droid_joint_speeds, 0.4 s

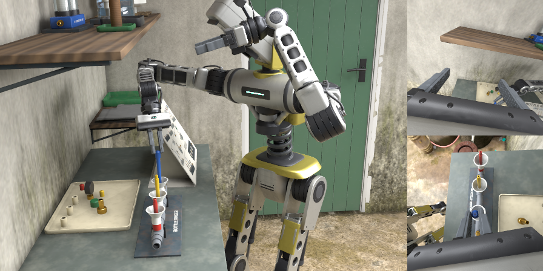R joints 109 72 -108 126 -81 59 -8, 391 -195 1022, 23 40 -89, 87 -49 0, 16. L joints 89 31 -29 116 -108 85 29, 431 59 1381, 68 -68 -28, -71 -70 -5, 110. Torso joints 437. Base. Camera 1276 879 1529, -68 -66 -32, -69 73 -3

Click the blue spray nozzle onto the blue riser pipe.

[0.00, 0.00, 0.00, 0.00, 0.00, -0.01, 0.00, 0.69, 0.00, 0.00, 0.00, 0.00, 0.00, 0.00, 0.00, 0.00, 0.000, 0.000, 0.000, 0.000]
